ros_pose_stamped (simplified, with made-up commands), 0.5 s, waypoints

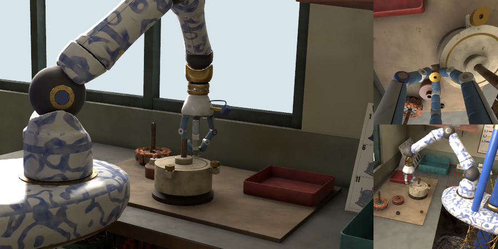R 524 127 126, 0 0 -100, -98 21 0, 19, tips 0 -18 146, 14 8 146, -15 9 146. Base. Camera -406 -1039 473, 60 78 -19, 80 -60 3
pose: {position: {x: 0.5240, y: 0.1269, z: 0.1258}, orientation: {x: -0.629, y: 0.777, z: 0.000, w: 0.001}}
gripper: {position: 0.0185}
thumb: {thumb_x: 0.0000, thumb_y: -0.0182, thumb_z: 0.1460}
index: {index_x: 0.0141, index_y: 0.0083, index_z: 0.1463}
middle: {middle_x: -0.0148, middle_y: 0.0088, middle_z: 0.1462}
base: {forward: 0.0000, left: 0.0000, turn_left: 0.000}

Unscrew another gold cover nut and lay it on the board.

pose: {position: {x: 0.5240, y: 0.1270, z: 0.1268}, orientation: {x: -0.676, y: 0.737, z: 0.000, w: 0.000}}
gripper: {position: 0.0035}
thumb: {thumb_x: 0.0000, thumb_y: -0.0062, thumb_z: 0.1400}
index: {index_x: -0.0019, index_y: -0.0007, index_z: 0.1373}
middle: {middle_x: 0.0012, middle_y: -0.0012, middle_z: 0.1372}
base: {forward: 0.0000, left: -0.0001, turn_left: -0.001}
